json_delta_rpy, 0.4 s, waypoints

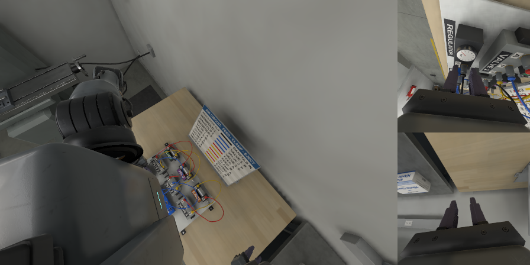R 299 -276 216, 68 1 -73, -18 97 -16, 31. L -74 239 72, 16 -58 -80, 96 27 0, 28. Base. Head 68 69. Camera 181 52 964, 14 34 -93, 93 -37 0

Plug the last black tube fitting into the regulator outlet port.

{"right": {"position": {"x": 0.0, "y": 0.1, "z": -0.5}}, "left": {"position": {"x": -5.4, "y": 19.8, "z": 6.4}, "rotation": {"roll": -0.1, "pitch": -0.1, "yaw": 0.0}, "grip": 0.33}, "base": {"forward": 0.1, "left": 0.1, "turn_left": 0.0}, "head": {"pan": -0.1, "tilt": 0.0}}
